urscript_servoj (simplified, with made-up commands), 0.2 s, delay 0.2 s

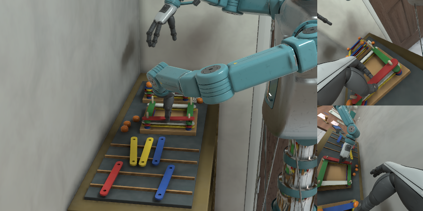R joints 81 50 -59 96 88 -74 -7, 524 -211 282, 1 0 -100, 64 77 0, 96, tips 15 -12 123, 21 106 124, 4 106 125. L joints 77 24 -91 78 102 -50 -46, 482 23 73, 0 0 -100, -1 100 0, 8, tips 15 -31 124, 16 -63 125, 7 -45 63. Torso joints 389. Base. Camera 317 1619 834, 11 -91 -41, -99 -12 -1
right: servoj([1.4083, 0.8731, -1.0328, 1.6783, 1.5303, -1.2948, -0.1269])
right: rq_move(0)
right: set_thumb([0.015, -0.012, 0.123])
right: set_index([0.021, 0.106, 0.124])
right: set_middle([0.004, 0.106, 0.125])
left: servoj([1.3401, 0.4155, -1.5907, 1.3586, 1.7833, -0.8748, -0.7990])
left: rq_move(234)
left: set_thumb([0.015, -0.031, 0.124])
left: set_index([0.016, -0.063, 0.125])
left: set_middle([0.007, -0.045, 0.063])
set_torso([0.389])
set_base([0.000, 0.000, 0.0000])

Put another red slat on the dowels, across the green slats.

left: servoj([1.3319, 0.4126, -1.5909, 1.3516, 1.7801, -0.8702, -0.8063])
left: rq_move(255)
left: set_thumb([0.016, -0.034, 0.123])
left: set_index([0.016, -0.059, 0.124])
set_base([0.000, 0.000, -0.0001])
